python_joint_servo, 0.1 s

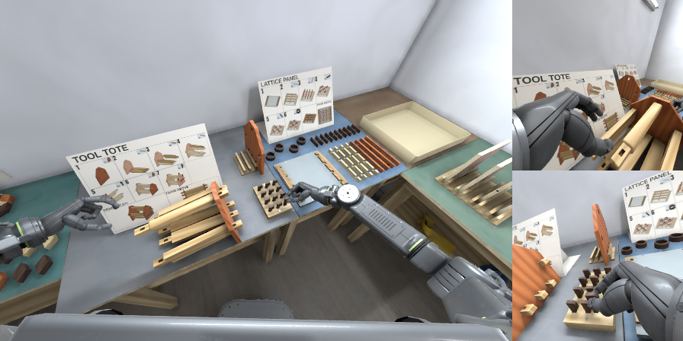R joints 22 43 -45 87 109 -37 -4, 478 -109 78, -26 80 -54, 96 29 -4, 0, tips 12 32 104, 14 47 106, 5 37 55, -8 33 50, -17 32 45. L joints 85 116 -116 116 -15 32 131, 332 383 226, 14 -74 -66, -99 -5 -15, 39, tips 13 -13 104, 20 -65 106, 5 -65 105, -8 -34 55, -18 -33 50. Torso joints 856. Base. Camera 128 2 670, 63 1 -78, 2 -100 0
right.servo_j([0.385, 0.750, -0.791, 1.514, 1.896, -0.641, -0.068])
right.gripper.move(0.000)
right.move_thumb(0.012, 0.032, 0.104)
right.move_index(0.014, 0.047, 0.106)
right.move_middle(0.005, 0.037, 0.055)
right.move_ring(-0.008, 0.033, 0.050)
right.move_little(-0.017, 0.032, 0.045)
left.servo_j([1.479, 2.024, -2.027, 2.018, -0.269, 0.566, 2.286])
left.gripper.move(0.039)
left.move_thumb(0.013, -0.013, 0.104)
left.move_index(0.020, -0.065, 0.106)
left.move_middle(0.005, -0.065, 0.105)
left.move_ring(-0.008, -0.034, 0.055)
left.move_little(-0.018, -0.033, 0.050)
torso.move(0.856)
base.move(0.000, 0.000, 0.000)

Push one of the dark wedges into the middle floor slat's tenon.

right.servo_j([0.396, 0.843, -0.910, 1.720, 1.690, -0.523, 0.240])
right.move_thumb(0.014, 0.043, 0.100)
right.move_index(0.016, 0.035, 0.102)
right.move_ring(-0.008, 0.034, 0.049)
right.move_little(-0.016, 0.032, 0.045)
